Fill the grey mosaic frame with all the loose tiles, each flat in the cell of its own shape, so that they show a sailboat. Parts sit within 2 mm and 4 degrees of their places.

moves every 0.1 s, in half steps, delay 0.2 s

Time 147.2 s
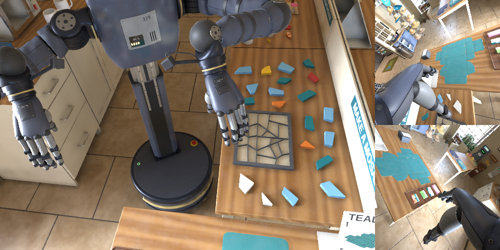C550 R404641360500600500536500407096t515488623i521606624m504606625r487607622l472604602e333637410 L510642370500600500464500593096t515512623i521394624m504394625r487393622l472396602e555617449

Li496500500m501550480r500543492l502529507
Li495500500m502555456r502562465l506558491
Lm502534457r503548448l507558463
Lm501512474l505532455
Lm500503492r501503480l501507470
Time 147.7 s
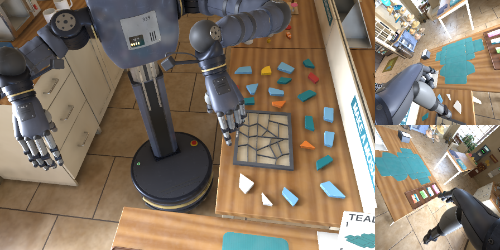C550 R404641360500600500536500407096t515488623i521606624m504606625r487607622l472604602e333637410 L510642370500600500464500593074t515512623i516395624m505451594r488450601l475443603e555617449

Lm500501495r500500495l500500490
Lr500499496l500500495
L498500501501500502500r500500498l501500498
L492504502500500506500r500500498l501500498
L484510502499498513500r500500499l500500498e502506501
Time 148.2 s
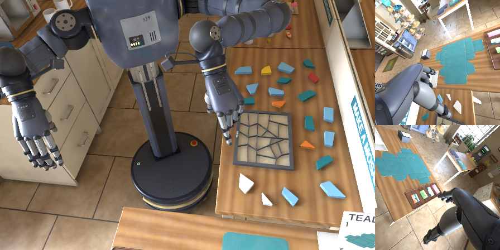C550 R404641360500600500536500407096t515488623i521606624m504606625r487607622l472604602e333637410 L509642370500600500464500593071t515512623i515396624m506456575r490460568l479461562e555617449

L475514501499496521500e505506505
L466518503500496529500e505508505
L456520506502494537500e508510508
L446520508502492545500e511512511
L439518513504488553500e511516511
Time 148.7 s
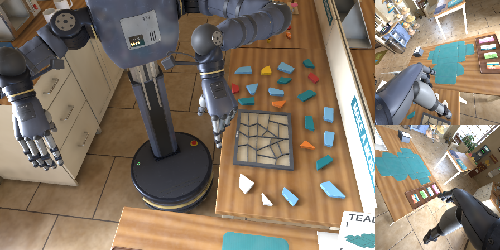C550 R404641360500600500536500407096t515488623i521606624m504606625r487607622l472604602e333637410 L502646371481598500462493592071t515512623i515396624m506456575r490460566l479461560e556618450

L434514518511484561500e514520515
Re497496503 L429508521515482571500e515520517
L427500522521476575500e517520518
L430490523528472581500e515524519
L438478523534468588500e516524521
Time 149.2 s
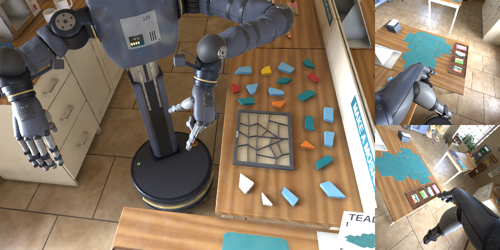C550 R404641360500600500536500407096t515488623i521606624m504606625r487607622l472604602e333636410 L481649375430572501461461584071t515512623i515396624m506456575r490460566l478461559e560623453

L448470521544464592500e519522526
L461464517553460595500e518530526
L475458509560458600500e515528525
L496460499567456602500e516524527
L516466489576456604500e517528531
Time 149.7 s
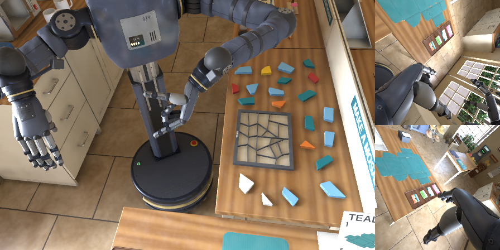C550 R404641360500600500536500407096t515488623i521606624m504606625r487607622l472604602e333637410 L465638380402496483495412547071t515512623i515396624m506456575r490460566l478461559e564629459

L535476482580456604500e515530531
L551494476585456605500e515530533
L563514474587456605500
L574534476587454605500
L582554482584452603500
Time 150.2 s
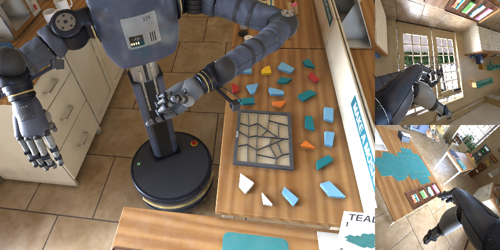C550 R404641360500600500536500407096t515488623i521606624m504606625r487607622l472604602e333637410 L476631373454455423574433495071t515512623i515396624m506456575r490460566l478461559e568635467

L585574491582450602500e512524536
L582590503579448599500e511516532
L577602516574446596500e508516531
L572610530570444589500e506516529
L565610542566442582500e508512531
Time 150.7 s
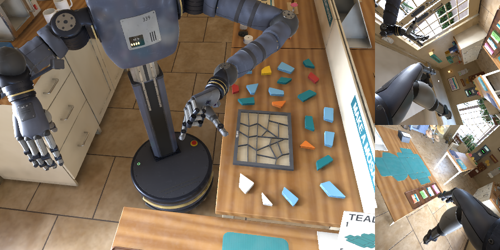C550 R404641360500600500536500407096t515488623i521606624m504606625r487607622l472604602e333637410 L501653369518520404594524522071t515512623i515396624m506456575r490460566l478461559e572641476

L557608555560440575500e508510529
L549604565555440566500e505508526
L542596569551442557500e504506524
L535584573546444547500e504506522
L529574575542446538500e503506518
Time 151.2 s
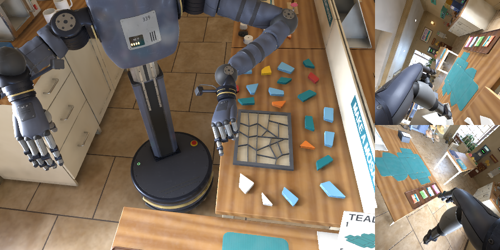C550 R404641360500600500536500407096t515488623i521606624m504606625r487607622l472604602e333637410 L517685386521583449534543584071t515512623i515396624m506456575r490460566l478461559e574645485

L524562572535452530500e502504516
L518552566532458525500e504500514
L514542558526462520500e503500512
L511532549522470513500
L506522538517478508500
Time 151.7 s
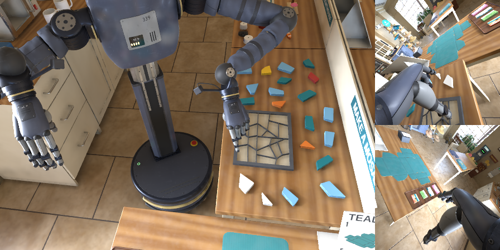C550 R404641360500600500536500407096t515488623i521606624m504606625r487607622l472604602e333637410 L523703405507599486483515597071t515512623i515396624m506456575r490460566l478461559e575646491

L503514526512484505500
L502508514507492502500
L501502504502498501500
hold
hold
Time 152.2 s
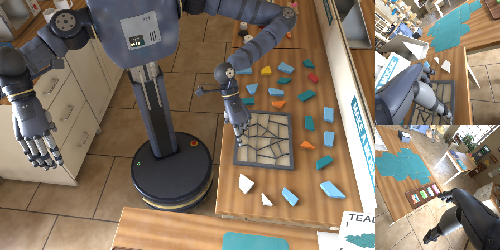C550 R404641360500600500536500407096t515488623i521606624m504606625r487607622l472604602e333637410 L525709415500600500464500593071t515512623i515396624m506456575r490460566l478461559e575647493

L502500501t500499500i500501500
L513500511500502500500t500491501i500509501
L531500523500504500500t500488501i500512500
L555500549498508501500t500486499i500508499
L573500576498512501500t500488494
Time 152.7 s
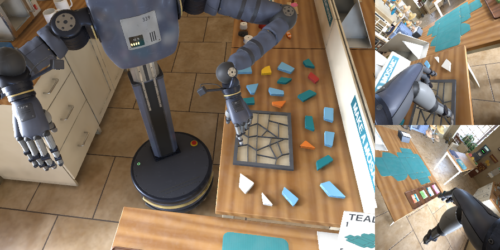C550 R404641360500600500536500407096t515488623i521606624m504606625r487607622l472604602e333637410 L527709417500600500464500593061t515507624i515405627m506456575r490460566l478461559e576646495

L568498597498512501500t500487487i500508488
L556500607498512501500t501488491i500510492
L541510611499514498500t500490500i500512496m500500497r500499498l500499498
L529520612499514498500t500500499i500501493m500500499r500500499l501500500
L520536613500512500500t500501493i500500492
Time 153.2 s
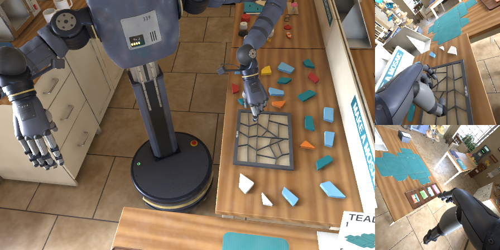C550 R404641361500600500536500407096t515488623i521606624m504606625r487607622l472604602e333637410 L544709441500600499475501597033t516486614i515419617m506456575r490460566l478461559e577632525

L515550614500512500500t499504493m500500502r500500501l500500501e470450566
L508560614500512500500t500500498i500499500m500500501e472470555
L505566609498512501500t500493500i501508497m500500498r500500498l500499499e473492547
L500574585500510500500t500499499i500500499m501500500r499500500l501500500e489516522
L497580557t500501498m500500501r500500501l500500501e514532482
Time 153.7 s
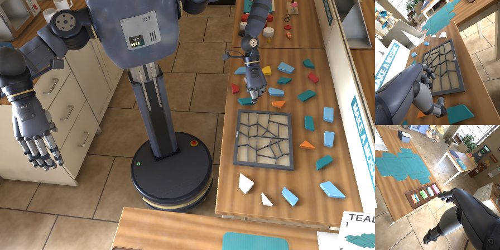C550 R404641360500600500536500407096t515488623i521606624m504606625r487607622l472604602e333637410 L548722472501600498487502599032t515486610i515421611m506456574r490460566l478461559e569617547

L497556528501504502500r500500501e519524470
L500522508e508508485
Le501502498
hold
L498498501
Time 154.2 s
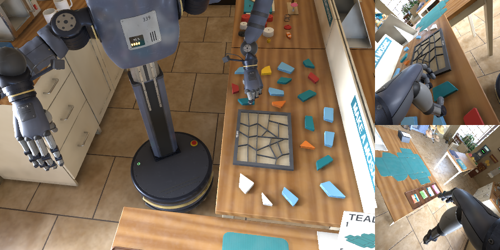C550 R404641360500600500536500407096t515488623i521606624m504606625r487607622l472604602e333637410 L548736483500600498491502600032t516485608i515421609m506456575r490460566l478461560e570622546

hold
L502510499
L500522500499498498500
L499522502
L499518502
